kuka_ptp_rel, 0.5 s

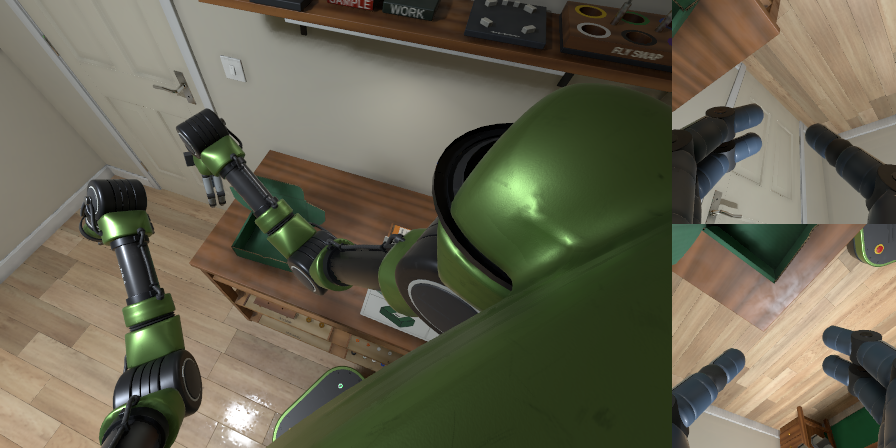R joints -7 30 93 -5 -86 -155, 675 -130 1148, -1 20 -98, -96 26 7, 55, tips 0 -37 146, 12 35 147, -12 35 147. L joints -20 31 85 -42 -95 -87, 707 82 1130, 39 -10 -92, 24 97 0, 30, tips 0 24 145, 12 -23 146, -12 -23 146. Torso joints 780. Base. Head -41 57. Camera 89 -45 1772, 40 -36 -84, -66 -75 0

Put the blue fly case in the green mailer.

R: PTP_REL {A1 14.29, A2 -4.78, A3 9.11, A4 0.17, A5 -9.09, A6 10.70}
R: GRIP(70.1)
L: PTP_REL {A1 0.06, A2 0.03, A3 -0.10, A4 0.05, A5 0.07, A6 0.00}
L: GRIP(30.3)
